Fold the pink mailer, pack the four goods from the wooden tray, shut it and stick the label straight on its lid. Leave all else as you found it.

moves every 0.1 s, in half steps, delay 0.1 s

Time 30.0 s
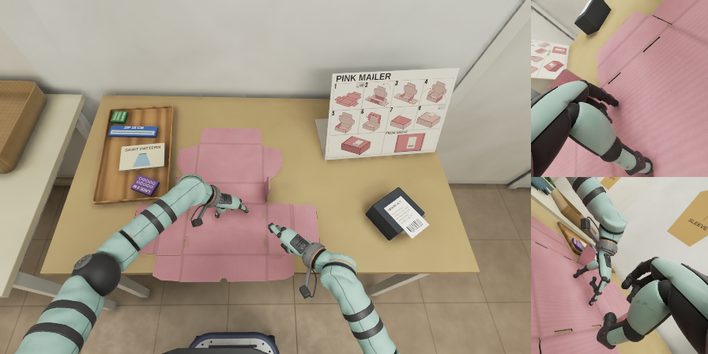C561 R513698310465586536438450561025t514513590i514566591m505536562e577690220 L482721342501600500402501482056t512508603i513415604m505464562e418663283

R426536442480498482500e443530482 Lt499494501i500505502
R418542455479500481500 Li500507502
R414542463480500480500 Li501508502
R414544466480500480500 Li501508502
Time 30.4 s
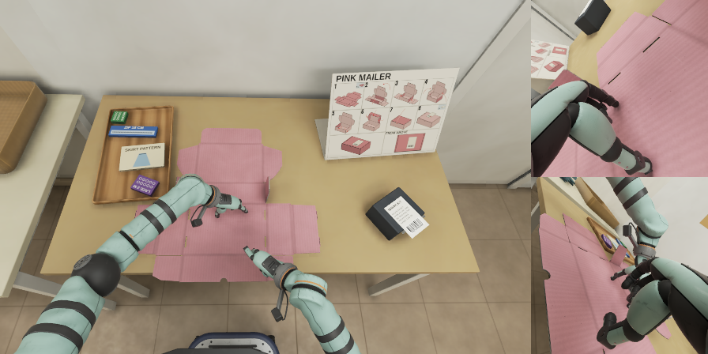C561 R496708298477595523433468567025t514513590i514566591m505536562e563696218 L482721342501600500402501482055t512508603i512416605m505464562e418663283

R414544466480500480500 Li501509502
R419538467480498480500e442512525
R450522479e474504526 Li501509501
R484506494495500496500e495500511
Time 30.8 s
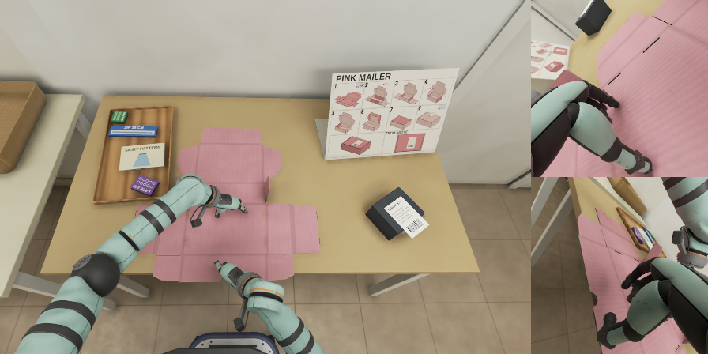C561 R481716291490599511429485569025t514513590i514566591m505536562e550699222 L482721342502600501402502482054t512507603i513418606m505464562e418664283

hold
Li500509502
hold
Li501510502
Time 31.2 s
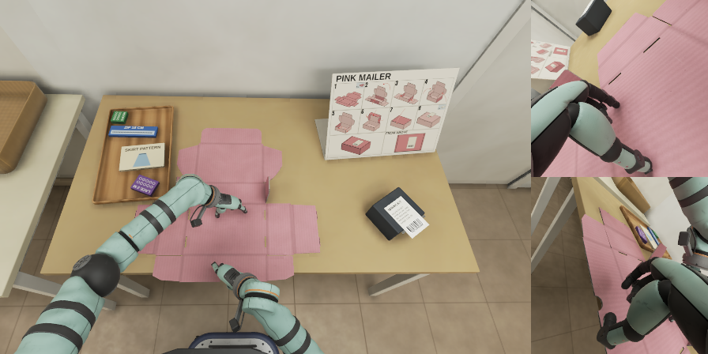C561 R481716291490599510429486570025t514513590i514566591m505536562e550699222 L482721342502600501402502482054t512508603i513419606m505464562e418664282

R500500503
R498502504
hold
Lt500495500i501509501
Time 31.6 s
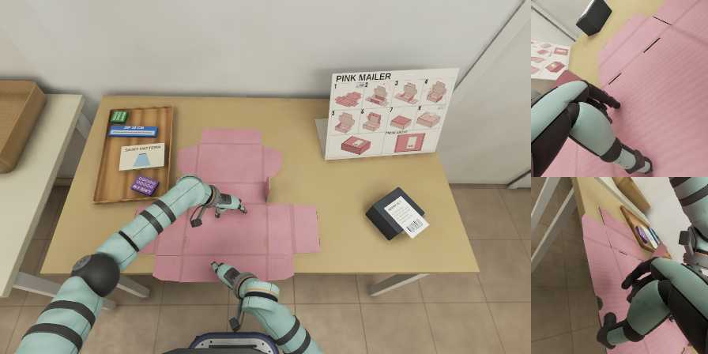C561 R481717292490599510429486569025t514513590i514566591m505536562e550699223 L482721342502600501402502482054t513508603i513419606m505464562e418664282

hold
hold
R500518500511500512500 Lt500494501
R502536499521500522500
R504532499521500522500
